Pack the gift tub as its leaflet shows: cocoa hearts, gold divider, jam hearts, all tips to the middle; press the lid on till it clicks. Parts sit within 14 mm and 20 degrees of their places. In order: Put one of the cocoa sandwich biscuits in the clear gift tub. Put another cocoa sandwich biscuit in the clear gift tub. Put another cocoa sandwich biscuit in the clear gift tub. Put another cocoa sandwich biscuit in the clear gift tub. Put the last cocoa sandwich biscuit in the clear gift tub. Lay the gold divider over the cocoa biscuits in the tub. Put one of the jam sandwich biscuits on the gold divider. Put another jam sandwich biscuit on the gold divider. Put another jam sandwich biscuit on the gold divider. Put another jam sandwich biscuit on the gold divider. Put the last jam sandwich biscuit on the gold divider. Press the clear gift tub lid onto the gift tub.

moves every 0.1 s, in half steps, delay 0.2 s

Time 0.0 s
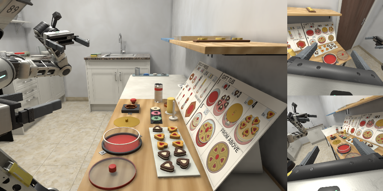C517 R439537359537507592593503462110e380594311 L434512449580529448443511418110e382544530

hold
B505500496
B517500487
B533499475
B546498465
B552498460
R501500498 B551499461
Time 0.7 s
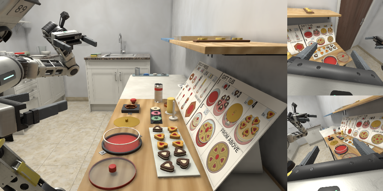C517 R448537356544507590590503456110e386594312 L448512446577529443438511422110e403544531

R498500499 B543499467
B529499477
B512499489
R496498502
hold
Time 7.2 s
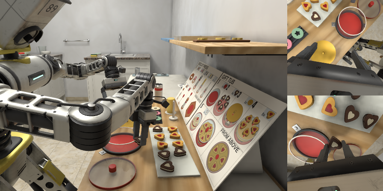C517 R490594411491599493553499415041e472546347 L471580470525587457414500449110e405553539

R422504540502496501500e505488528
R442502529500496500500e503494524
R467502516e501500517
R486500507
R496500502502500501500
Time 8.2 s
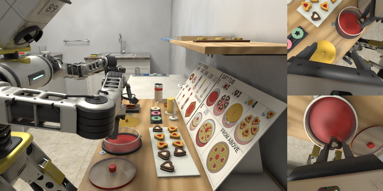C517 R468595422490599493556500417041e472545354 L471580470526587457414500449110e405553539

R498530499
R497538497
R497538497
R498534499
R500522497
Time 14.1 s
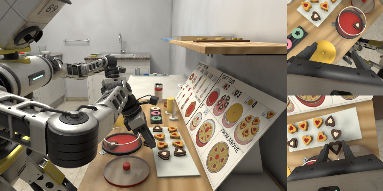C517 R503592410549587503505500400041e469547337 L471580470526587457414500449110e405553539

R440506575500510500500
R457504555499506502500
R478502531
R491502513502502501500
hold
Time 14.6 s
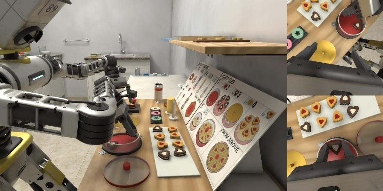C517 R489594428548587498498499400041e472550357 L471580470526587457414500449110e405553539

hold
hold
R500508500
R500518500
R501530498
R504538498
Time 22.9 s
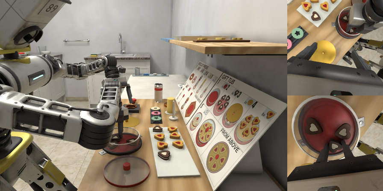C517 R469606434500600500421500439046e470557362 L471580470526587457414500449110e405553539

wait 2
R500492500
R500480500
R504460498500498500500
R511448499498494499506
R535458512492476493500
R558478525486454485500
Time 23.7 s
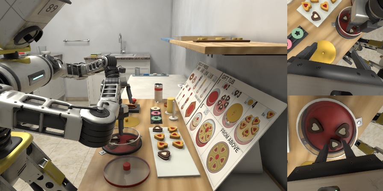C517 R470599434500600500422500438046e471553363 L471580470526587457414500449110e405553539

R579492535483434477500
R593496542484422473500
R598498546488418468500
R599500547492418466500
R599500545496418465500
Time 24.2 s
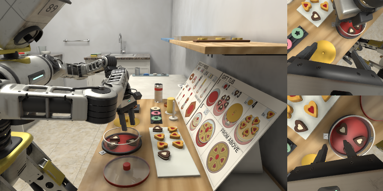C517 R489595442521598492465500406052e470542375 L471580470526587457414500449110e405553539

R598500543502420464500
R582502537505432470500
R561502527507448477500
R536510516506470487500
R516516506504486495500
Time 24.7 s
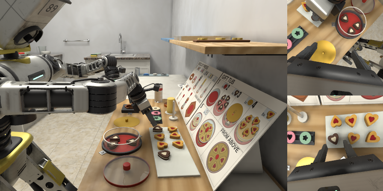C517 R513595454546587516533499406052e471541375 L471580470526587457414500449110e405553539

R503516503
R502508501
R500504500
hold
hold
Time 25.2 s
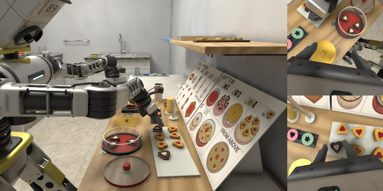C517 R516598455548585522542500409052e471543374 L471580470526587457414500449110e405553539

hold
R500506500
R500516500500498500500
R500526500
R500528500500500500497
R499520502
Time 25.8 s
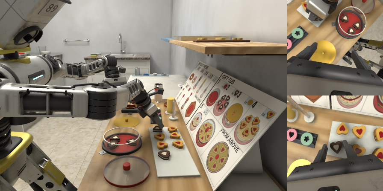C517 R516600455548585523543500410052e471545374 L471580470526587457414500449110e405553539

R500510500500500500497
hold
R500502500500500500497
R500500500
R500500500500500500497
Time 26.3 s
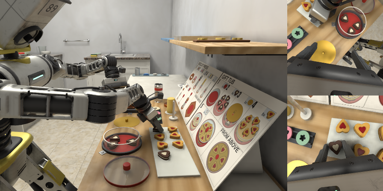C517 R516604455548585523543500410042e470546374 L471580470526587457414500449110e405553539

hold
hold
R500490500
R497480500500498500500
R484460494500490500500
R466446484500480500500
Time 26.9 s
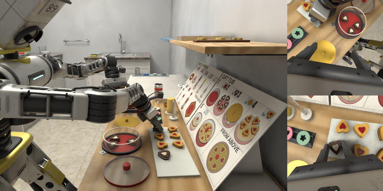C517 R516602455547585523544500410041e471545374 L471580470526587457414500449110e405553539

R434454469500460500500
R404474455500440500500
R388492449500432500500
R389502450500432500500e492496403
R408508459500442500500e490498427
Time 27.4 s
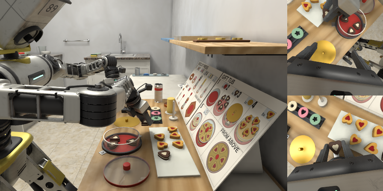C517 R496592446535585540576500435041e473540352 L471580470526587457414500449110e404553539

R433508470499458502500e491498450
R461506484499476502500
R484504494499490502500
hold
hold
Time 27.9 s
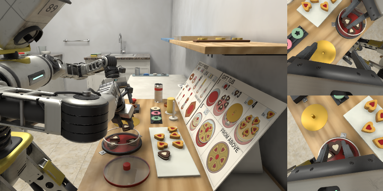C517 R481594439520585549593499464041e471540340 L471580470526587457414500449110e404553539

R500500500
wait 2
R500508500
R500516500
R500530503
R503538505
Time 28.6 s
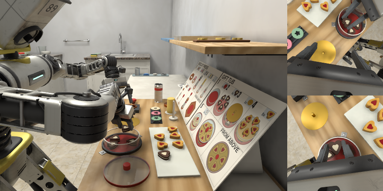C517 R481596439519585549593500464041e471541340 L471580470526587457414500449110e405553539

R503540505
R500534503
R499522502
R500508500501500498504
hold
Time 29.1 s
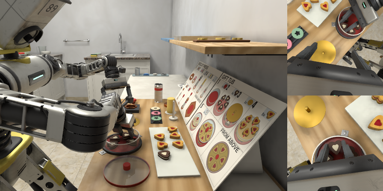C517 R481605440519585549593500464041e470546342 L471580470526587457414500449110e405553539

hold
hold
R500500500
hold
hold
hold
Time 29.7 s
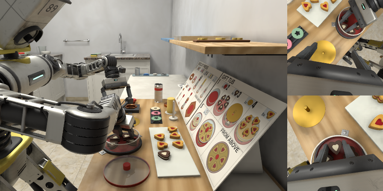C517 R481605440520585549593499464045e470547341 L471580470526587457414500449110e405553539

R500492500 L506500490500496500460
R500480500 L518500476500492500460
R500460494 L536500449500484500460
R498444485 L552500426500476500471
R497432460499500502500e493456459 L561500412500474500500
R496430435e483452434 L565500411498472499500
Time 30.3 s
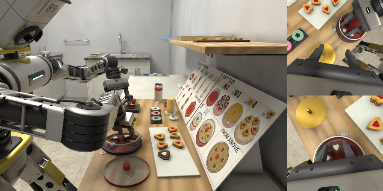C517 R481599439520585549593499464045e471543339 L477580462529587459419500441056e418562532

R494434413e470456413 L564498409500472497500
R493444396499502502500 L564500409501472498500
R493462390 L564500409500470500500
R493482387 L564498409498470499500
R494496388497502500500 L565500411498472499500
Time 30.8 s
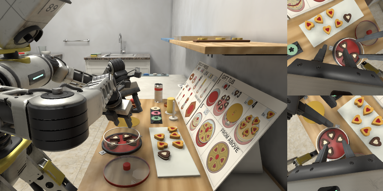C517 R480581417520585549593500463045e461533316 L494580438539587469437500422052e444568508

R494500388496502502500 L565504411498472499500
R493502390 L565518411498472499500
R493502396 L561534415500474497500
R496500417499502502500 L552552429500478497500
R496500441 L539564446498482499500
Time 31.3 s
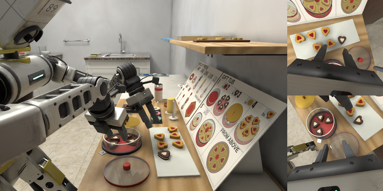C517 R478580387520586547592500462045e437534293 L512583413546586480460500408052e458565481

R498502466 L524564470
R499502486 L511550488498496499500
L504530498
L500514500
L499506502
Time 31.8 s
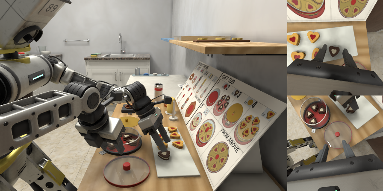C517 R477580376519586547592500461045e428534289 L519597403550586485470501404052e457568472

L500502503
hold
hold
L500508500
L500516500500502503500
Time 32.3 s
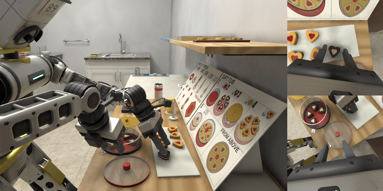C517 R477580376519586546592500461045e429534289 L519598403550585485470500405052e457569472

L500526500
L500528500500502500497
L500522500
L500510500500500500497
hold
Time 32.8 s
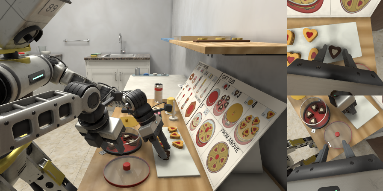C517 R477580376520586546592500461045e429534289 L519603403549586484469500405049e456571472

L500500500500500500497
L500500500
L500500500500500500497
hold
L500500500500500500497
L500492500
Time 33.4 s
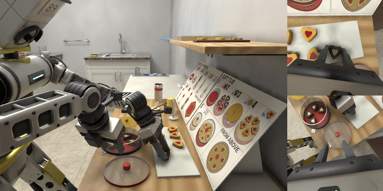C517 R477580376519586546592500461045e429534289 L519604403549586484469500405041e456571472

L497480500500502500500
L488460505500508500500
L472446510500520500500
L446454519500538500500e494502556
Re500494500 L423472531500556500500e480514578
L409490534500566500500
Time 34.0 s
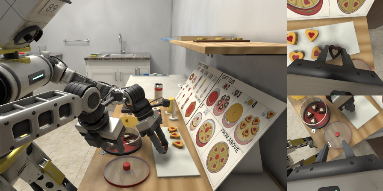C517 R477580376519586546592500461045e429535289 L515595405547586479459500409041e456569479

L406500534500568500500
L404506533499568502500
L410508533499564502500
L425506528502552501500
L446504519502540501500
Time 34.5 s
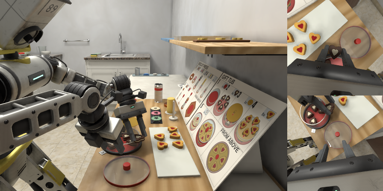C517 R477580376519586546592500461045e429534289 L490593414527585456414500448041e446572501

L469504510499524502500
L488504505499510502500
L497502500
hold
hold
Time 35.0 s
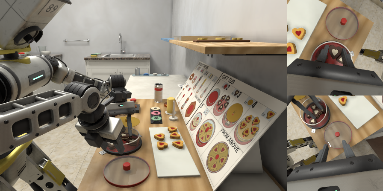C517 R477580376519586546592500461045e429534289 L480594418515586450404500472041e443572506

hold
L500508500
L500518500
L501530498
L501538496
L500540494
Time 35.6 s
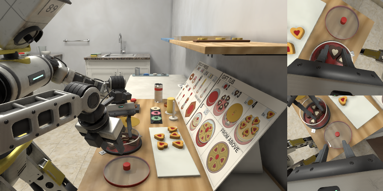C517 R477580376519586546592500461045e429534289 L480596417515586451404500472041e442573506

L501532496
L501520498
L500510500500500500505
hold
hold
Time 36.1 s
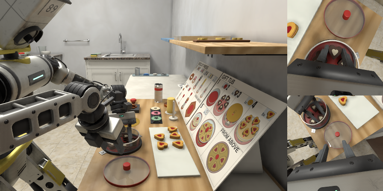C517 R477580376519586546592500461045e429534289 L480604416514586451404500472041e441576505

hold
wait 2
L500492500
L502480501
L500460506
L498446514500496500497
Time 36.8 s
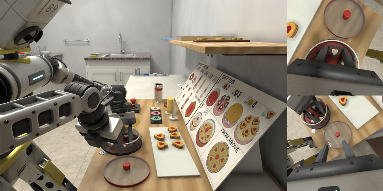C517 R477580376519586546592500461045e429534289 L480603416514586451404500472046e441575506

L497456540502488501500
L497474567504480501500
L497488591504470501497
L495498605504464501500
L497502609505464504497
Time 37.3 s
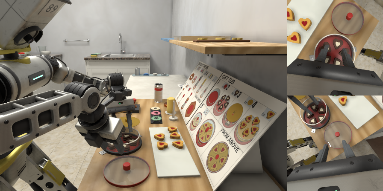C517 R478580376519586546592500461045e429534289 L480593430521587455409500458040e437570515

L499502611505464504500
L499500611505464504497
L497500609505464504500
L497500609505464504497
L497500606505466504500
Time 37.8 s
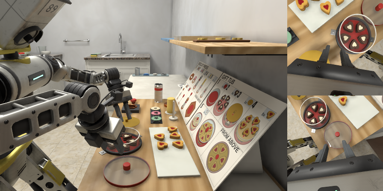C517 R477580376519586546592500461045e429534289 L479593460532589468429500429034e417561533

L497502588503470503497
L499506565502478501500
L500516540502488501500
L500524518502494501500
L500520506
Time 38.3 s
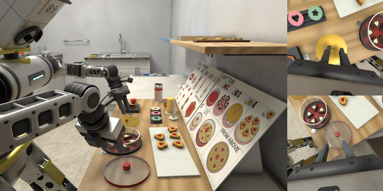C517 R477580376520586546592500461045e429534289 L478595481536590478448500415028e403550540

L500510500
hold
hold
L500502500
hold
hold
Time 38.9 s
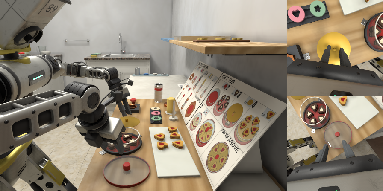C517 R477580376520586546592500461045e429534289 L478598482536591478449500414028e403551540

L500504500
L498510499
L498520499
L501526498
L501526498
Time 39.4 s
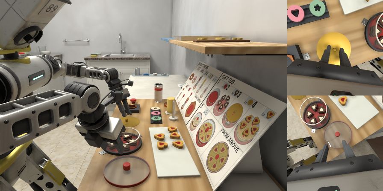C517 R477580376520586546592500461045e429534289 L478599482536591478449500414028e402551540

L500524500
L499516502
L500506500500500500496
L500502500
L500502500500500500496
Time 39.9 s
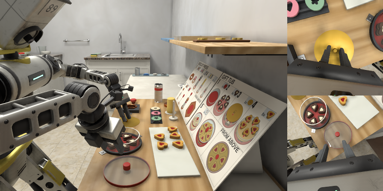C517 R477580376519586546592500461045e429534289 L478605482536591478449500414027e402553539

hold
L500500500500500500496
hold
L500500500500500500496
hold
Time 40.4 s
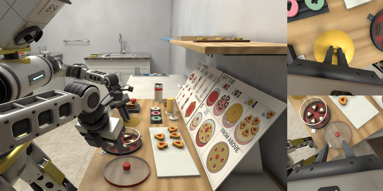C517 R477580376519586546592500461045e429534289 L478606482536591478449500414016e402553539

L500500500500500500496
L500498500
L500490500
L500474494
L500452482
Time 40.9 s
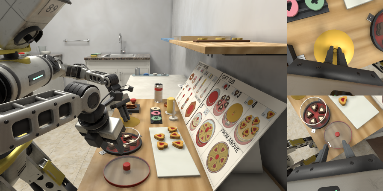C517 R477580376519586546592500461045e429534289 L478605482536591478449500414013e402553539

L499442462500498500500
L498450432
L500466409500498500500
L502486398500498500500
L500498397500498500500
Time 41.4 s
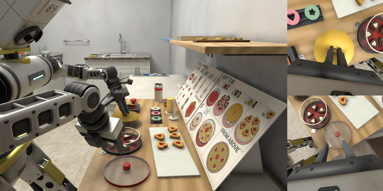C517 R477580376520586546592500461045e429534289 L478593471536591479450500414013e414559535

L499502395500496500500
L499504395
L499506398500498500500
L498504408
L498502426498498499500
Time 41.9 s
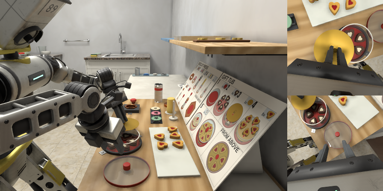C517 R477580376520586546592500461045e429534289 L478593442537591480452500412013e437572514

L500502449
L501502474
L499502492
hold
L500500500
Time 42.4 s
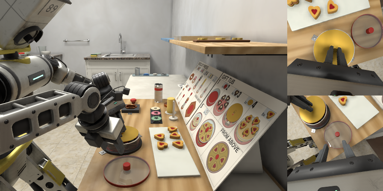C517 R477580376519586546592500461045e429534289 L478594428538590480453500412013e444574503

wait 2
L500508500
L499520502
L499530502
L500534500
L498526499
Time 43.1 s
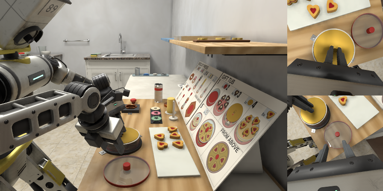C517 R477580376519586546592500461045e429534289 L478596428538590480453500412013e442575504

L500512500500500500510
hold
hold
hold
hold
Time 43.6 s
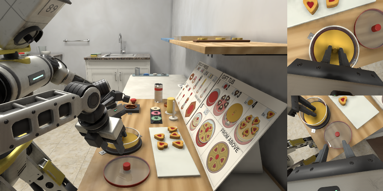C517 R477580376520586546592500461045e429534289 L478601428538591480453500412023e441577504

hold
L500492500
L501482498
L513468498
L530462497500498500529
L559474493498498499500
L587490489497498495500
L604498488497498492500
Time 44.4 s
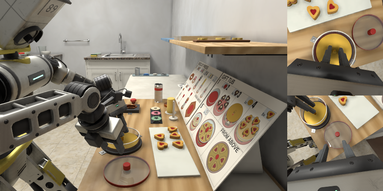C517 R477580376520586546592500461045e429534289 L482594427538590480454500411040e445573502

L607500487498496493500
L608500486497496495500
L608500486495498493500
L608500489497498492500
L604500488497498492500
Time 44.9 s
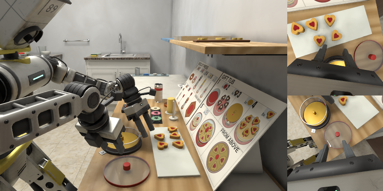C517 R477580376520586546592500461045e429534289 L510594424542588479456500410052e453568493

L587500489498498493500
L565504493500498494500
L538514496498498496500
L517522499
L506518500
